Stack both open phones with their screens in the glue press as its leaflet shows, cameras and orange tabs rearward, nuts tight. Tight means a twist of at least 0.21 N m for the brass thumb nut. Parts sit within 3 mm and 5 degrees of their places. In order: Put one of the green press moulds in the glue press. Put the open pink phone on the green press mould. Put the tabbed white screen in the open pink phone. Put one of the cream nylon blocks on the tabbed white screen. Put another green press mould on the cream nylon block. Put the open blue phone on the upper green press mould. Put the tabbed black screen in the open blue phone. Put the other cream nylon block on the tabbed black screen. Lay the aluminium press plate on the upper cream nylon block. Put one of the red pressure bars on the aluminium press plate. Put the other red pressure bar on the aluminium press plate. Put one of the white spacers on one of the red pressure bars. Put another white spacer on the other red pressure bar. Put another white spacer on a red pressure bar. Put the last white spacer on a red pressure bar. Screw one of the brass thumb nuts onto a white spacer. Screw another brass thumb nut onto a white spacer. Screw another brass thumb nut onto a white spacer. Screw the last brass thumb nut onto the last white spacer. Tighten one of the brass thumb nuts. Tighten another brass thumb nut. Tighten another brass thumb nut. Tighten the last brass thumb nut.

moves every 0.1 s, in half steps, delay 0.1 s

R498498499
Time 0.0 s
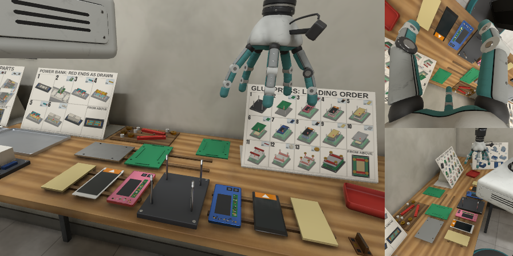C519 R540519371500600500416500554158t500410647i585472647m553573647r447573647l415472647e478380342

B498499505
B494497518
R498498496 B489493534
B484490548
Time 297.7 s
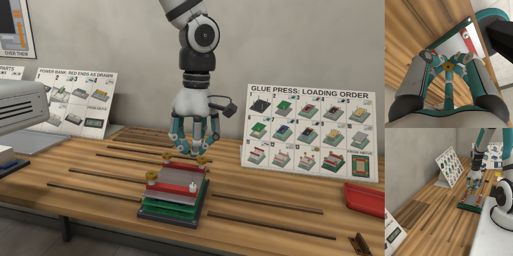C519 R502554371500600501401499514020t500481645i516494645m509514644r490515645l482494645e440413353

R501498444498492499500
R502498473
R500500493
hold
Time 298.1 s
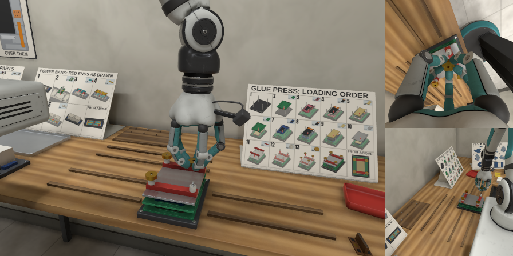C519 R503554358500600501400500504020t500481645i516494645m509514644r490515645l482494645e440412347

hold
Rm489478485r510474482l528510480
hold
R500508500
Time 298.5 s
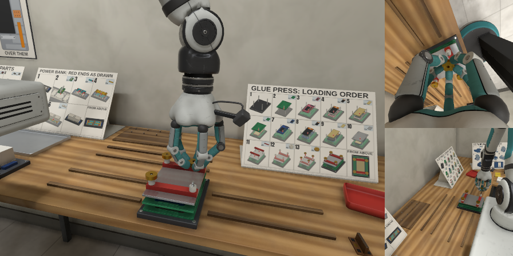C519 R503555358500600500400500504020t500481645i516494645m509514644r490515645l482494645e440412348

R500528500
R498538499
R498534499
R498524499
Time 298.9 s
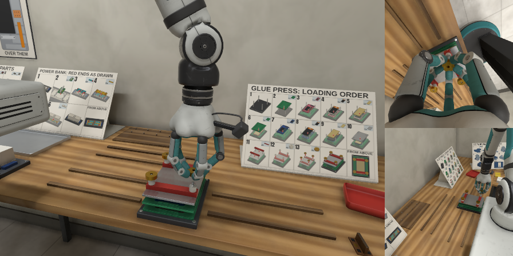C519 R503561358500600500400500504020t500481645i516494645m509514644r490515645l482494645e444415348

R498516499t499518489i478512484m490479485r509474482l527510480
R497514501
R497514501
R500512500
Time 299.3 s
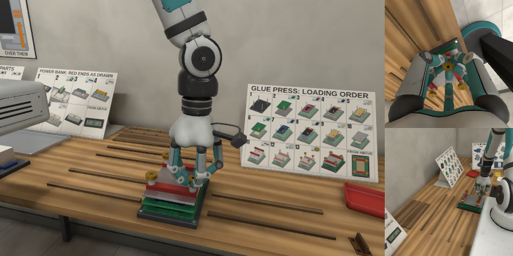C519 R502565358500600500400500504020t500481645i516494645m509514644r489515645l482494645e448417349

hold
hold
hold
R498502499500544500500
R497502501500586500500
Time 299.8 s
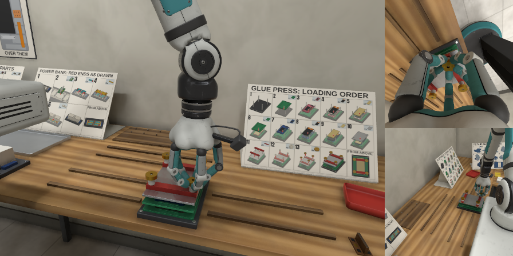C519 R503566358500600500400500504020t500481645i516495645m509515644r489515645l482494645e449418349

R499500502500600500500t499518489i477512484m490478485r509473482l528510480
R500500500499602502500
R500502500499602502500
R500502500500600500500
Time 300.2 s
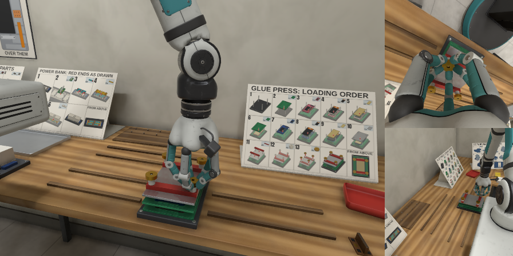C519 R502566358500600500427500568020t500481645i516495645m509514645r489515645l482494645e449418349

R500500500500600500500
R500500500500602500500
R500502500500602500500t499518489i478512484
R500500500500602500500
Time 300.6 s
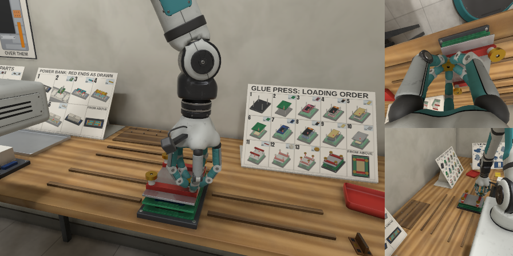C519 R502566358500600500495500600020t500481645i516495645m509514645r489515645l482494645e448418349

R501500498500602500500t499518489m490479486l527509480
R501500498502600501500
R501500498502600501500
R501500498500602500500
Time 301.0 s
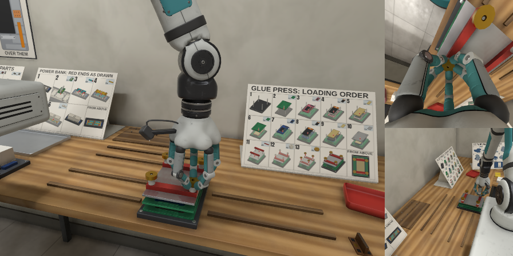C519 R503566359500600500566500575020t500481645i516495645m509514645r489515645l482494645e449418349

R501500498500602500500
R499500497500600500500
R499500497500600500500
R499500497500600500500
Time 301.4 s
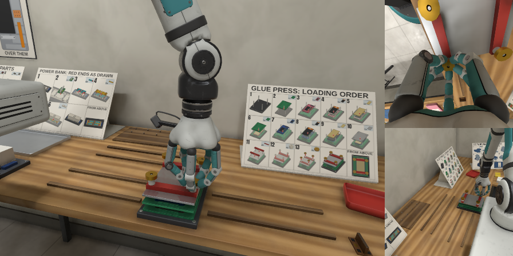C519 R503566359500600500600500507020t500481645i516495645m509514645r489515645l482494645e449418349

R499500497500602500500
R499500497500602500500
R498500496500600500500
R498500496500600500500t499518489i479512485m491479486l527510480
